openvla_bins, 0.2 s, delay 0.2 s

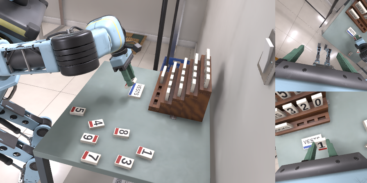R -26 -44 944, 33 82 46, -26 55 -79, 33. L -132 -479 1025, -8 81 58, 21 58 -79, 110. Base. Camera 594, 8 -81 -58

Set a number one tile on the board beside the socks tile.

159 125 143 113 156 86 0 128 128 128 128 128 128 255 128 128 128
